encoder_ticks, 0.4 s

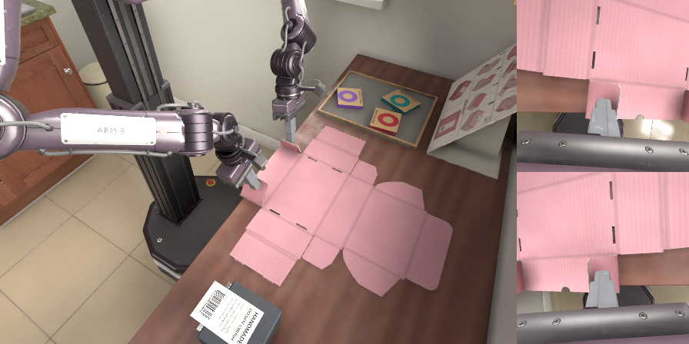R joints 17 43 -64 102 -33 -44 103, 370 -98 65, 26 22 -94, -1 -97 -23, 0. L joints 19 44 -65 101 -34 -43 104, 371 101 64, 25 -22 -94, 0 -97 23, 0. Torso joints 924. Base. Camera 628 -494 679, -34 54 -77, 85 52 -1
2242,2539,1325,3205,1675,1543,3219,0,2264,2545,1306,3199,1661,1560,3233,0,924,0,0,2048

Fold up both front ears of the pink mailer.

2232,2500,1293,3112,1772,1675,3160,0,2249,2508,1274,3108,1771,1694,3169,0,925,0,0,2048
